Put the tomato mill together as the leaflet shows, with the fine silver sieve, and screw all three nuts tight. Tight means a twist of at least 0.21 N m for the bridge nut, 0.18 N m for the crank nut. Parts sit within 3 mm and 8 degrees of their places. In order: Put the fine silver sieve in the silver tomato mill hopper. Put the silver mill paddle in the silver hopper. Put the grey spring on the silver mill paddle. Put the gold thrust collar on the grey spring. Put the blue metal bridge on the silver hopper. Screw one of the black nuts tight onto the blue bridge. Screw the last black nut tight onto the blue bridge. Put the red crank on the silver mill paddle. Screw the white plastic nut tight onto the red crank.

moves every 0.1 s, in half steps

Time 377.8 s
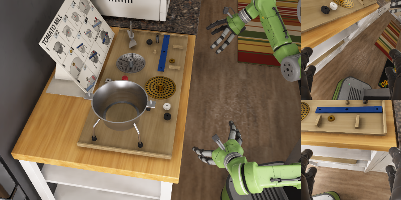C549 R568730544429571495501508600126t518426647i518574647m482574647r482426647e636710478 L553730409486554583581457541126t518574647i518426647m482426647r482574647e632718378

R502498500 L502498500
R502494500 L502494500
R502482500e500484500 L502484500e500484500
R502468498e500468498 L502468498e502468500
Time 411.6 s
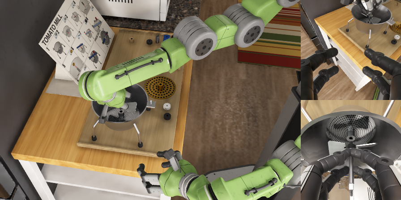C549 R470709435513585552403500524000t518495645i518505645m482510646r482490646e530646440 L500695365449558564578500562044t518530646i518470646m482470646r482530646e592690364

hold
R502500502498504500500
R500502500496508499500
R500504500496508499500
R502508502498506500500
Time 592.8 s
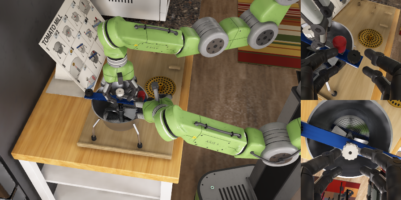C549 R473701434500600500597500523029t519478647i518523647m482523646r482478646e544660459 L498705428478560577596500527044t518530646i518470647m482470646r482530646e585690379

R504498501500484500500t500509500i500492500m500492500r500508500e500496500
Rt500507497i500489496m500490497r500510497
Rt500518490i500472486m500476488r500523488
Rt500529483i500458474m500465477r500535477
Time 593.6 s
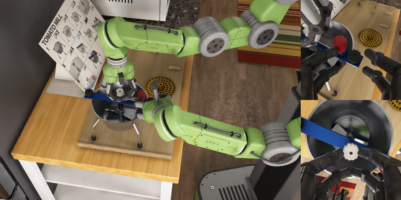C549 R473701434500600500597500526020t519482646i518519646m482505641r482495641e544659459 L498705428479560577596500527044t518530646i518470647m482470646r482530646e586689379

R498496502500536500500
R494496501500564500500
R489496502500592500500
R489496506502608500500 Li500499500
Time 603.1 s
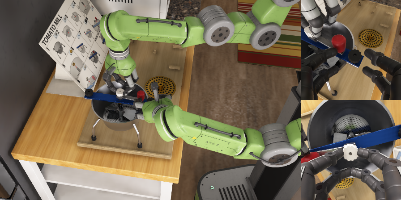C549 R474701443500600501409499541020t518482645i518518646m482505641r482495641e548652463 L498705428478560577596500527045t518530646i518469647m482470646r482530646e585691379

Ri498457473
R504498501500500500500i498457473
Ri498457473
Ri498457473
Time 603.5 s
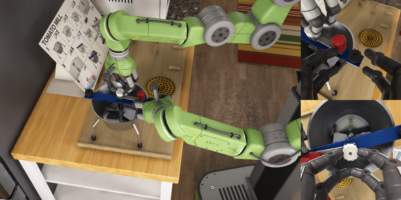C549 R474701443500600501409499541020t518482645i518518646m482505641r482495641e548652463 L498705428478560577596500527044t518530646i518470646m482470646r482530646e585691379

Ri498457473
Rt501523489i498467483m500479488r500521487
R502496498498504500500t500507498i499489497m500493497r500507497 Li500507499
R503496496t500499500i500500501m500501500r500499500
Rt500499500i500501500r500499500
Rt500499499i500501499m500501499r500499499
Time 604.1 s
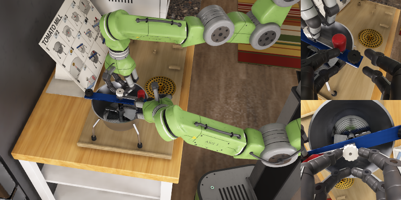C549 R474701443500600500409500542025t518479646i518520647m482507642r482493642e548652463 L498705429478560577596500527040t518530646i518475646m482470646r482530646e585691379

Rt500498500i500501499m500501500r500499500 Li500501500
Rt500495500i500503500m500508502r500492502
Ri500504500m500512504r500487504 Li500496501
Rt501498501m500513504r500487504 Li500494501
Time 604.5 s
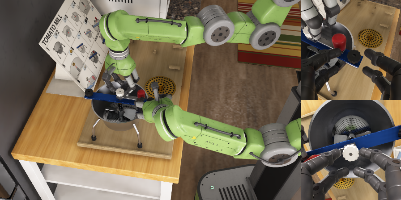C549 R474701443500600500409500542031t518476646i518522646m482511642r482489643e548652463 L498705428479560577596500527038t518530646i518476645m482470646r482530646e585691379

Rm500510503r500490503
Rr500494501
Rm500504501r500496501
L503498496
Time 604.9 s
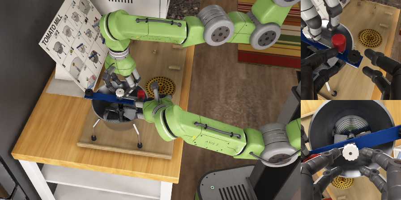C549 R474701443500600500409500542034t519475647i518525646m482523646r482476646e548652463 L498705429479560577596500527044t518530646i518470646m482470646r482530646e585691379

Re496508499 L503490480
R502492500 L503484462
R504476501 L503480450
R504458503500504500500 L504478442500498500500
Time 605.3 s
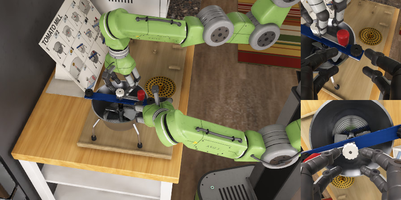C549 R474699443500600500409500542034t519475647i518525646m482525646r482476647e547652463 L498702422478560577596500527044t518530646i518470646m482470646r482530646e585690377

R503448519497512504500e501484508 L505478434500492500500
R503450541496522510500t500499500i500501500m500502500r500498500e509502520 L505480426500488500500e502496490
R504468572493540517500 L506484418500484500500e514494480
R502486596488556522500t500498500i500502500m500502500r500498500e520512524 L507484412502480500500e518496479
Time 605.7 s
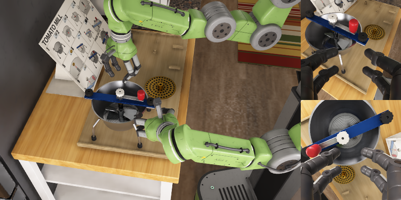C549 R474690451493600498418495557035t519474647i518526646m482526647r482474647e551651467 L498698405472560575594500535044t518530646i518470646m482470646r482530646e587689373

R501494610484562524500 L510484410502478500500
R503494610481562525500i500502500m500501500r500499500 L507486414502478502500
R504494606480560523500t500499500m500501500r500499500 L506490432502484502500
R502496596478554519500m500501500r500499500 L502494452502490500500
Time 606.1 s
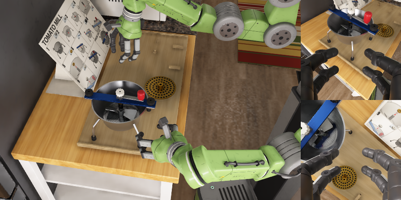C549 R473688474473596491453495588039t519473647i518528646m482527647r482473647e561659477 L500695388460558571588501548044t518530646i518470646m482470646r482530646e590689370

R499498573483540513500 L500496476502494500500
R500498547490526510500
R502498523495512505500 L502500500
hold
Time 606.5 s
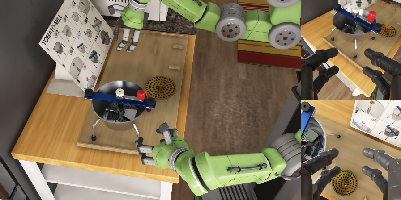C549 R473688485464593489473501596040t519472647i518528646m482528647r482472647e565662481 L499695385458557571586500551044t518530646i518470646m482470646r482530646e591688369

hold
hold
hold
Re477548502
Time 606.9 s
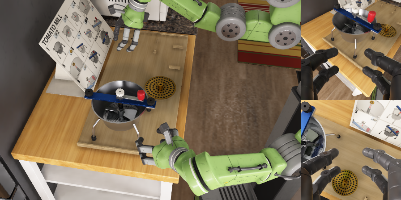C549 R473688485464593489473501596040t519472647i518528646m482528647r482472647e565662481 L499695385458557571586500551044t518530646i518470646m482470646r482530646e591688369

R500500500
Re475548502
R502500498
hold
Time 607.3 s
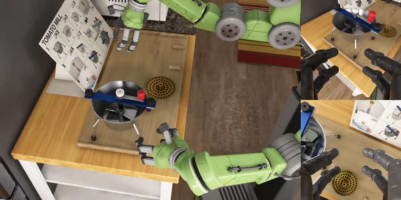C549 R472688485464593489473501596040t519472647i518528646m482528647r482472647e564662481 L499695385458557571586500551044t518530646i518470646m482470646r482530646e591688369

hold
hold
hold
hold
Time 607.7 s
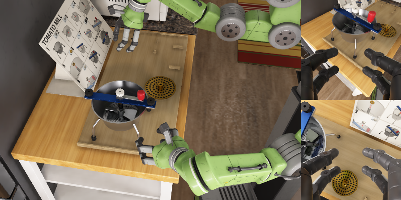C549 R472688485464593489473501596040t519472647i518528646m482528647r482472647e565662481 L499695385458557571586500551044t518530646i518470646m482470646r482530646e591688369

hold
hold
hold
hold
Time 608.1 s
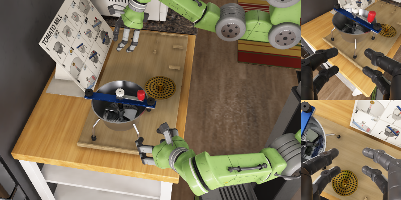C549 R472688485464593489473501596040t519472647i518528646m482528647r482472647e564662481 L499695385458557571586500551044t518530646i518470646m482470646r482530646e591688369

done
